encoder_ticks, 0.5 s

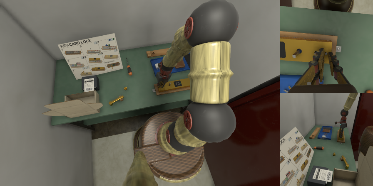R joints 7 7 45 110 0 18 164, 429 -51 74, 0 0 -100, -15 99 0, 13. Torso joints 322. Base. Camera 34 182 939, 38 -7 -92, -17 -99 0
2132,2126,2555,3301,2049,2254,3910,13,322,0,0,2048

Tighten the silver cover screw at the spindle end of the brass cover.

2127,2123,2557,3305,2048,2253,3421,14,322,0,0,2048
